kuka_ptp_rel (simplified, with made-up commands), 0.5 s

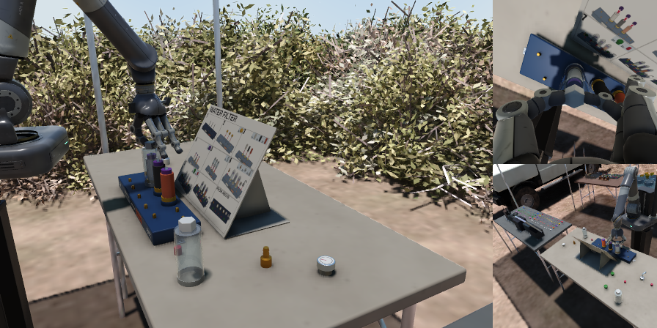R joints -22 10 3 131 -13 44 62, 411 156 180, 0 0 -100, 67 -74 0, 25, tips 0 -26 157, 30 102 174, 0 22 160, -30 99 175. Torso joints 853. Base. Camera 496 -1127 518, 17 94 -31, 98 -19 -2

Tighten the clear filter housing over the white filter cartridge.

PTP_REL {A1 -7.18, A2 0.17, A3 -7.47, A4 -0.09, A5 2.06, A6 0.06, A7 53.13}
GRIP(10.3)
SET_thumb({thumb_x 0.0, thumb_y -1.0, thumb_z 0.1})
SET_middle({middle_x 0.0, middle_y 1.1, middle_z 0.6})
